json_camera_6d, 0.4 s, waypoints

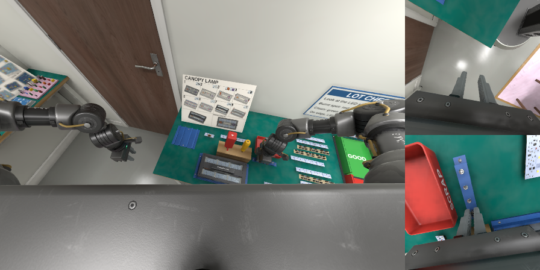R 325 138 783, 0 48 88, -24 85 -47, 8. L -351 102 673, 0 48 88, 1 88 -48, 27. Base. Camera 781, 0 -48 -88
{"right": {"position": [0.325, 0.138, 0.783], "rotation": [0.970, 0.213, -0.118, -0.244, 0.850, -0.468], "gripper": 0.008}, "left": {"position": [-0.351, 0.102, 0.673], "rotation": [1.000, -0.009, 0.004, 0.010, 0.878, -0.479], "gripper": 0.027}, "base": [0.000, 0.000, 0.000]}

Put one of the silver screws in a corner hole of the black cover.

{"right": {"position": [0.325, 0.130, 0.758], "rotation": [0.970, 0.213, -0.120, -0.244, 0.850, -0.467], "gripper": 0.000}, "left": {"position": [-0.350, 0.103, 0.672], "rotation": [1.000, -0.013, 0.006, 0.015, 0.875, -0.484], "gripper": 0.027}, "base": [0.000, 0.000, 0.000]}
